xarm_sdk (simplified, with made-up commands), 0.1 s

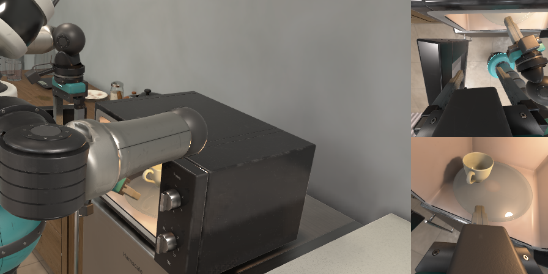R 417 160 82, 76 18 -63, 23 -97 0, 0. L 298 268 218, 0 0 -100, 0 -100 0, 80. Camera -219 -667 644, 68 65 -35, 72 -69 11
right.set_servo_cartesian([416.7, 159.7, 81.9, 180.0, -51.0, 13.2])
right.set_gripper_position(0)
left.set_servo_cartesian([297.9, 268.4, 217.8, 180.0, 0.0, 0.0])
left.set_gripper_position(850)

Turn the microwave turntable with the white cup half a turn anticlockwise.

right.set_servo_cartesian([429.4, 199.4, 80.9, 180.0, -51.0, 22.7])
right.set_gripper_position(2)
left.set_servo_cartesian([297.9, 268.4, 217.7, 180.0, 0.0, 0.0])
